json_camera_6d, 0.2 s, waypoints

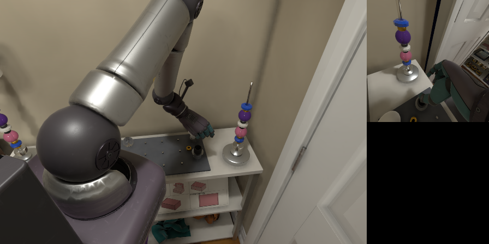R 85 38 877, 31 48 82, 73 43 -53, 34, tips 15 13 124, 15 80 126, 6 44 74, -10 40 66, -21 39 59. Base. Camera 765, 0 -77 -64
{"arm": {"position": [0.085, 0.038, 0.877], "rotation": [0.606, -0.766, 0.215, 0.731, 0.428, -0.531], "gripper": 0.034, "thumb": [0.015, 0.013, 0.124], "index": [0.015, 0.080, 0.126], "middle": [0.006, 0.044, 0.074], "ring": [-0.010, 0.040, 0.066], "little": [-0.021, 0.039, 0.059]}, "base": [0.000, 0.000, 0.000]}

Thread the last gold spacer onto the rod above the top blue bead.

{"arm": {"position": [0.033, 0.063, 0.920], "rotation": [0.721, -0.685, 0.106, 0.580, 0.512, -0.634], "gripper": 0.034, "thumb": [0.015, 0.013, 0.124], "index": [0.015, 0.081, 0.126], "middle": [0.006, 0.044, 0.074], "ring": [-0.010, 0.040, 0.067], "little": [-0.021, 0.039, 0.059]}, "base": [0.000, 0.000, 0.000]}
